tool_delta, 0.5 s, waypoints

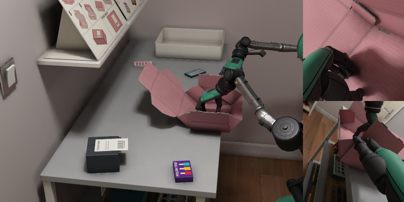R 353 861 1808, -16 95 -27, -43 -31 -85, 31, tips 56 104 74, 27 144 95, 4 154 101, -17 145 98, -40 121 88. L 230 888 1612, 4 100 -2, 87 -5 -49, 32, tips 15 -23 124, 21 -70 125, 4 -71 125, -13 -71 122, -28 -73 109. Base. Camera 1706, -1 45 89, 100 2 0

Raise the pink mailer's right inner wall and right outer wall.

R498520509506503491498t500500500i500499502m501499501r499500499l500500499 L499500511497500500506t500500500i501488501m500500500r500500500l500500500 B500500500
